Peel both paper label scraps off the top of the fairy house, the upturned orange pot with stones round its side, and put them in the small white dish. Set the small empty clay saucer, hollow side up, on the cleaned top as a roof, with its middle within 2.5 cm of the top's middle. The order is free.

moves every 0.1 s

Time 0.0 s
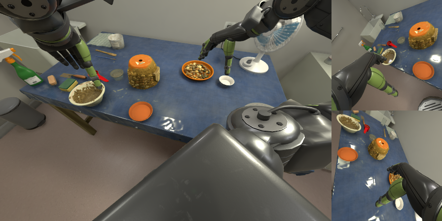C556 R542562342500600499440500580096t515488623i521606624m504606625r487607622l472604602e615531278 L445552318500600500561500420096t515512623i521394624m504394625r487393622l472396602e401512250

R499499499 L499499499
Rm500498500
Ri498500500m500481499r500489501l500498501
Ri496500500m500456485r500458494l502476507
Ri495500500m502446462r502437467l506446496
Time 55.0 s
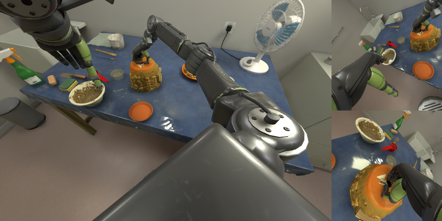C556 R463603404506600499401506511000t518536603i520556603m507543571r490540564l479539557e530562346 L446552318500600500561500420096t515512623i521394624m504394625r487393622l472396602e401512250

R500497498t500495503i498508506m500500502r500500502l500500502
R502493497500500500500i497513507m499500504r500500502l500500502
R505492497501500505500t499491504i497514507r500500502
R507494497501500507500i498506502r500500501l500500501
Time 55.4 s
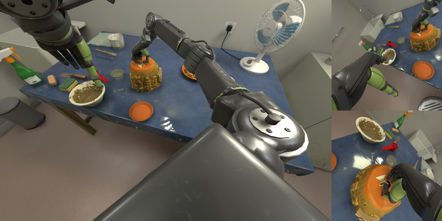C556 R464601403506600499401506511008t518532606i518566609m506543574r490540565l479539558e532561346 L446552318500600500561500420096t515512623i521394624m504394625r487393622l472396602e402512250

Ri500499500
Ri501496498
hold
R500498498500502500500i500498499 L499499498
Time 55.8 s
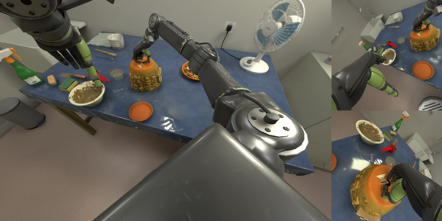C556 R465600403503600500401503511009t518530606i518564608m506543575r490540566l479539559e534562346 L446552318500600500561500420096t515512623i521394624m504394625r487393622l472396602e401512249

R501498498500505500500
R501498499500510500500
R500497499500515500500
R499497499500517499500
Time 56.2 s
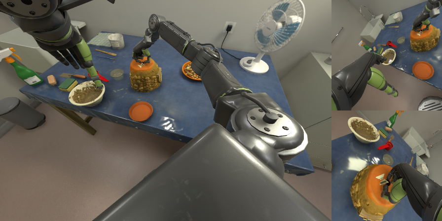C556 R465600403503600499403503525008t518530606i518564608m506543575r490540566l479539559e538563346 L446552318500600500561500420096t515512623i521394624m504394625r487393622l472396602e402512249

R499497498500518499500
R499498499500518500500
R500498499500518500500
R499497499500519499500
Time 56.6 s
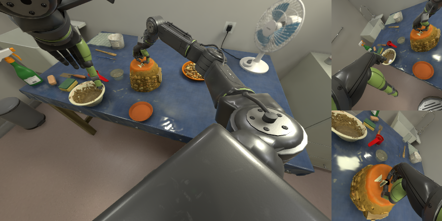C556 R465600403503600498413504549008t518530606i518564608m506543575r490540566l479539559e542564346 L446552318500600500561500420096t515512623i521394624m504394625r487393622l472396602e402512249

R499497499500519499500
R499498499500518500500
R500498499500518500500
R500499499499518499500
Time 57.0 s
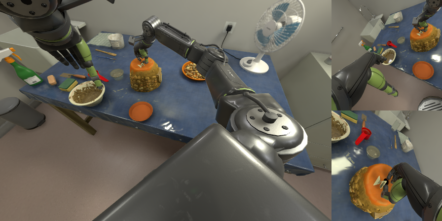C556 R465600404503600496430505572008t518530606i518564608m506543575r490540566l479539559e542564346 L446552318500600500561500420096t515512623i521394624m504394625r487393622l472396602e402512249

R499499498499518499500e496496500
R499500498500518500500
R499499499500518500500
R499499499500519499500
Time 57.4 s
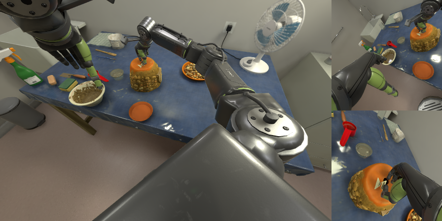C556 R465600404502600494452506587008t518530606i518564608m506543575r490540566l479539559e541563346 L446552318500600500561500420096t515512623i521394624m504394625r487393622l472396602e402512249

R499499499500519499500
R499500498500515499500
hold
R500499499
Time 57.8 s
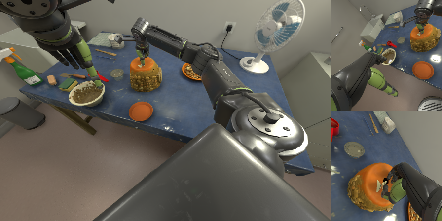C556 R464600404502600494471507595008t518530606i518564608m506543575r490540566l479539559e537563346 L446552318500600500561500420096t515512623i521394624m504394625r487393622l472396602e402512250

R500499499500500500500
hold
hold
R501500498499500500500
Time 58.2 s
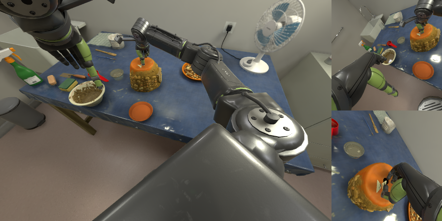C556 R464600404502600493471507596008t518530606i518564608m506543575r490540566l479539559e537563346 L446552318500600500561500420096t515512623i521394624m504394625r487393622l472396602e402512250

R502502498498500500500
R502504498
R501504498
R500502499
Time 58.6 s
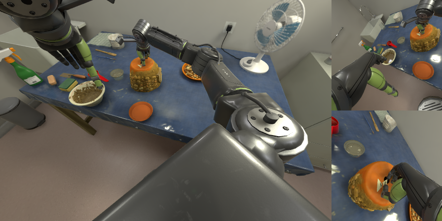C556 R465602404502600492471508595008t518530606i518563607m506543574r490540566l479539559e537563346 L446552318500600500561500420096t515512623i521394624m504394625r487393622l472396602e402512250

hold
hold
hold
R500501498497500499500
R500501498495500498500
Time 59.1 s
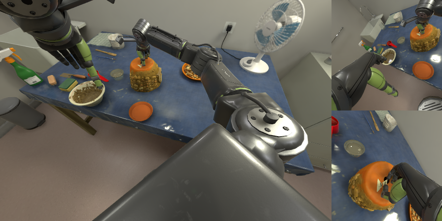C556 R465602404503599489471511595008t518530606i518563607m506543574r490540566l479539559e537563346 L446552318500600500561500420096t515512623i521394624m504394625r487393622l472396602e402512250

R500501498496500498500i500501501
hold
Ri500501502
hold
Rt500505500i500496501
Ri500495500
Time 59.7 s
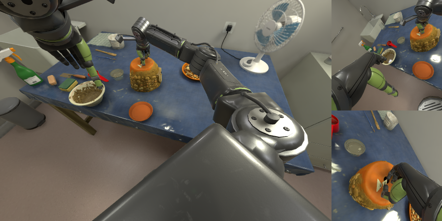C556 R465602404503599488472513595007t518531606i518563608m506543574r490540566l479539559e535562346 L446552318500600500561500420096t515512623i521394624m504394625r487393622l472396602e402512250

Ri500495500
Rt500502500i501495500
Ri501495500
Rt500501500i501495500
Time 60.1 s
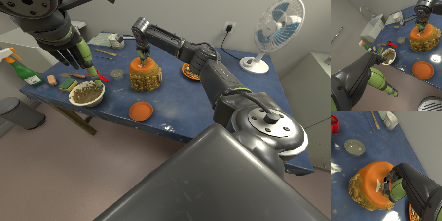C556 R465602404503599488472513595000t518536606i519558608m506543574r490540566l479539559e535562346 L446552318500600500561500420096t515512623i521394624m504394625r487393622l472396602e402512250

Rt500497500i500495500
Ri500495500
Rt500499500i500499500
Rt501506497i501495496m500501499r500501499l500500499
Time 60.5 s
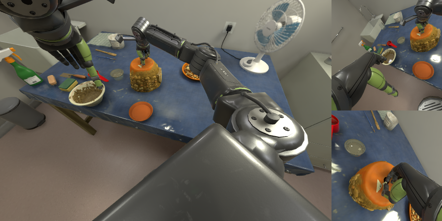C556 R465602404503599488472513595000t517533606i519555609m506543574r490540566l479539559e535562346 L446552318500600500561500420096t515512623i521394624m504394625r487393622l472396602e402512250

Rt502514493i503489492m500500497r500501498l500500498
Rt503519489i504483488r500500497l501500497
Rt502517490i503485490m500500497r500500497
Rt501513493i502488494m500500497r500500497l501501498
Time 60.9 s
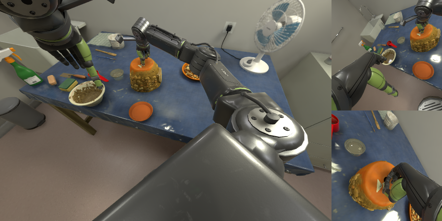C556 R465602404504599487472513595000t518540604i520550605m506543571r490540563l479539556e535563346 L446552318500600500561500420096t515512623i521394624m504394625r487393622l472396602e402512250

Rt501509495i502492496m500500497r500500497l501501498
Rt500505497i501495498m500500497r500500497l500500498
Rt499501499i500499500m500500497r500500497l500500498
Rt499499500i500501501m500500497r500501497l500500498
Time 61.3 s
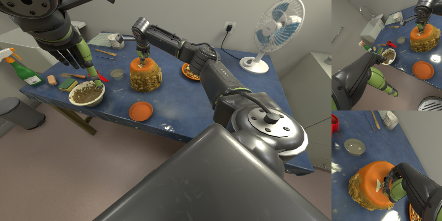C556 R465602404504599487472513595000t518539605i520550606m506543567r490540559l479540554e535563346 L446552318500600500561500420096t515512623i521394624m504394625r487393622l472396602e402512250

Rt500499500m500501498r500501499l500501499
Rm500501500r499502500
Rm500501501r499501501l500500501
Rt500501500m500500502r500500502
Rl500499502
hold
Rm500500501
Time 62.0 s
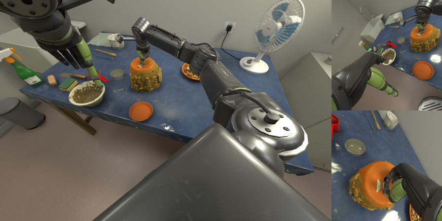C556 R465602404504599487472513595000t518538606i520550607m506544567r490541560l478540555e535563346 L446552318500600500561500420096t515512623i521394624m504394625r487393622l472396602e402512250

R500500498l501500500
R500497498t500499500i499503501m500500502r500500502l501500501
R500494499t500495501i499509501m500500502r500499504l500500502
R500493498t500492501i498513501m500500502r500499505
R500494496t500493501m500500502r500499503l500500502
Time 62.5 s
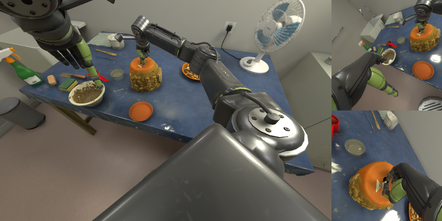C556 R465601403504599487472514595003t518534606i519559608m506544570r490540564l478540556e535562346 L446552318500600500561500420096t515512623i521394624m504394625r487393622l472396602e402512249

R501495496t500496500m500500502r500500502
Ri500501500m500500502l500500502
Rm500500502
Rm500500502
Rm500500502
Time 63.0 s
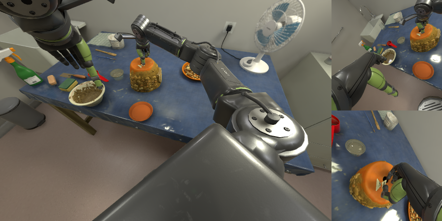C556 R465600403504599487471514595009t517530606i518564608m506544573r490540566l478540559e536562346 L446552318500600500561500420096t515512623i521394624m504394625r487393622l472396602e402512249

R500498498l501499501
R500498498500499500500m500500501
R500499498500492500500
R500501499501485500500
R500502499501483501500
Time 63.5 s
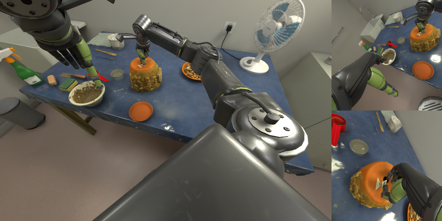C556 R465600403505599488461513591009t517530606i518564608m506543574r490540566l479539560e537562346 L446552318500600500561500420096t515512623i521394624m504394625r487393622l472396602e402512250

R500501498501484501500
R500500498501490500500
hold
hold
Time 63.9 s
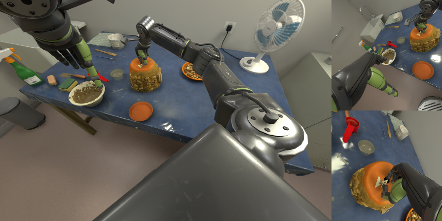C556 R465601403507599490447512584009t517530606i518564608m506543574r490540566l479539560e539563346 L446552318500600500561500420096t515512623i521394624m504394625r487393622l472396602e402512249

R500502498
R501504498
R501503499
hold
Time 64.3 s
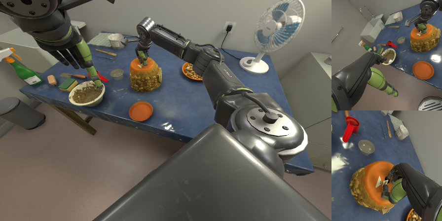C556 R465602403506599490447512584009t517530606i518564607m506543574r490540566l479539560e539564346 L446552318500600500561500420096t515512623i521394624m504394625r487393622l472396602e402512250

hold
R501501498500504500500t499494500i498507500e501498500
R501500498500508500500t499492501i498510500
R501499499501513500500i498511501
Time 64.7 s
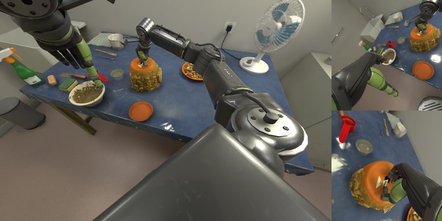C556 R466602403505599490454511588017t517523607i517568606m506543574r490540566l479539560e539563346 L446552318500600500561500420096t515512623i521394624m504394625r487393622l472396602e402512250

R500498499502516499500t500498500i498509501
R500497499503518499500
R500496500503519500500
R500495500502520500500i499504502
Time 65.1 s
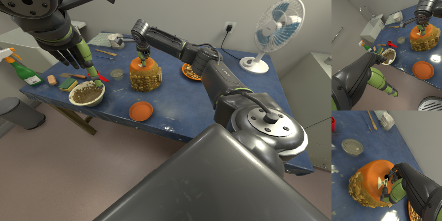C556 R466602403503600493479508597022t517523607i516575607m506543574r490540566l479539560e537563346 L446552318500600500561500420096t515512623i521394624m504394625r487393622l472396602e402512250

R500495499502520500500i499501501
R500495497503519500500i500496500
R500496497503518499500
R499496497502518499500
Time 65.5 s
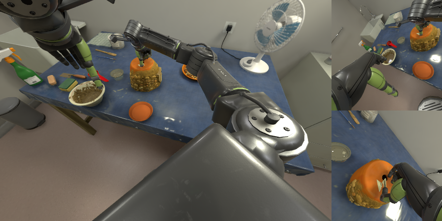C556 R466600403502600495507505600020t517523607i516573608m506543574r490540566l479539560e532563346 L446552318500600500561500420096t515512623i521394624m504394625r487393622l472396602e402512250

R500496498502518500500e485495499
R500496497503518500500i500499500
R501496497503518499500
R500498496502518499500
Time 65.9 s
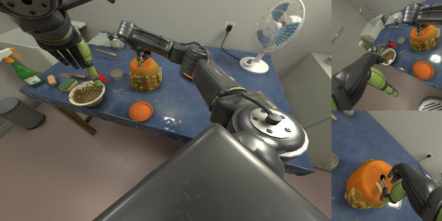C556 R466599402501600498534501594020t517523607i517572608m506543574r490540566l479539560e526561345 L446552318500600500561500420096t515512623i521394624m504394625r487393622l472396602e402512250

R500498496502518500500
R500499496503519500500
R501499496503519500500
R500500496502517499500
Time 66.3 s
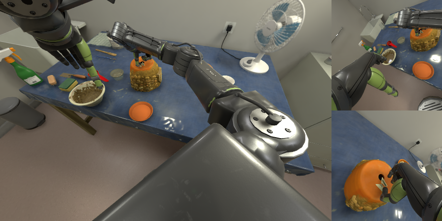C556 R466600401501600501558499581020t517523607i517572608m506543574r490540566l479539560e519561343 L447552318500600500561500420096t515512623i521394624m504394625r487393622l472396602e402512250

R500500497502515499500
R500500497501509500500
R501500498
hold
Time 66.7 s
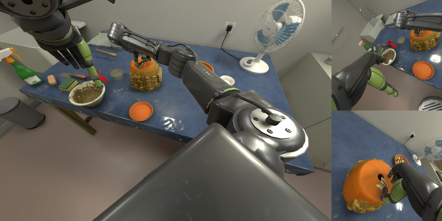C556 R466600401502600502567498574020t517523607i517572608m506544574r490540566l479539560e515561342 L447552318500600500561500420096t515512623i521394624m504394625r487393622l472396602e402512250

hold
hold
hold
R500498499500494500500
R501497499500488500500
